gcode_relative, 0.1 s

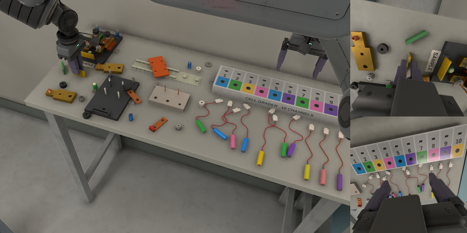R 367 -154 185, 0 0 -100, 0 -100 0, 94. L 274 558 35, 0 0 -100, 100 -2 0, 14. Base. Camera -435 -39 819, 61 20 -77, 33 -94 2

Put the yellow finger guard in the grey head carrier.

T2 G91 G1 X0.5 Y-0.3 Z-2.1
